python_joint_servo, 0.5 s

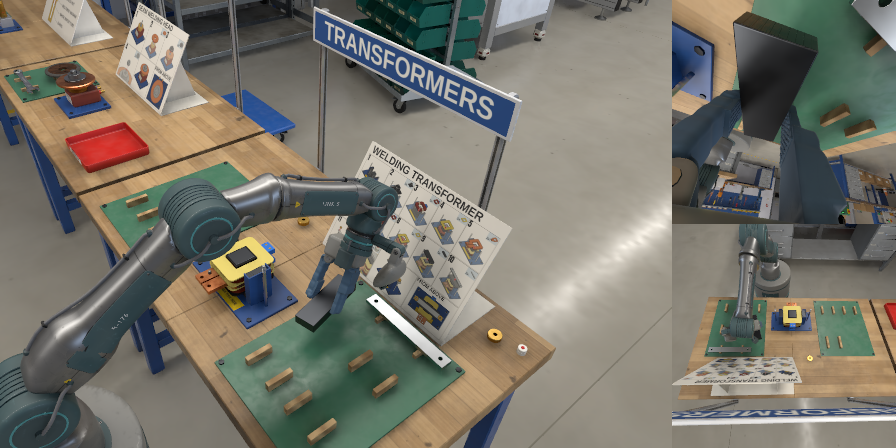R joints 2 46 64 -10 97 161, 602 -66 72, -48 -16 -86, 31 -95 1, 50. Torso joints 35. Base. Camera 124 -666 929, 48 61 -63, 81 -59 4
arm.servo_j([0.037, 0.808, 1.125, -0.181, 1.700, 2.816])
arm.gripper.move(0.050)
torso.move(0.035)
base.move(0.000, 0.000, 0.000)

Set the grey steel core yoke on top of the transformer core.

arm.servo_j([-0.116, 0.677, 1.167, -0.204, 1.782, 2.744])
arm.gripper.move(0.040)
